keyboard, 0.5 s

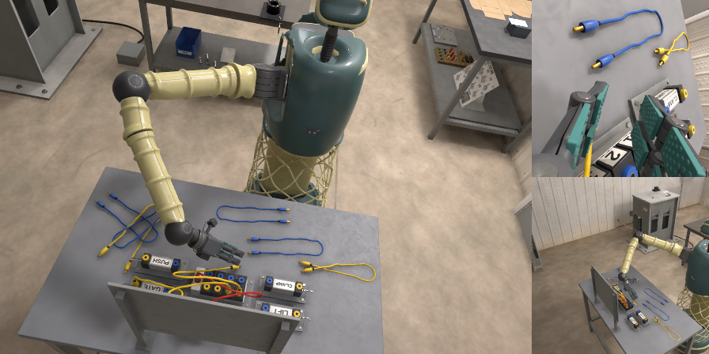R 28 1214 586, 76 65 1, 51 -60 -62, 37. Base. Camera 1299, 9 79 61, 99 -11 0

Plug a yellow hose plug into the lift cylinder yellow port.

> a2 f18 w9 x1
